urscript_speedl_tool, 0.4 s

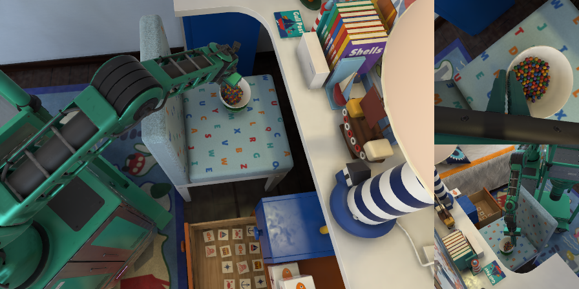R 20 938 683, 1 93 37, 78 23 -58, 5. Camera 1544, -1 92 40, 100 1 0

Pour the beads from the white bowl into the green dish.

speedl(in_tool([0.090, -0.050, 0.016, 0.25, 0.23, 0.63]), a=5)
rq_move(255)
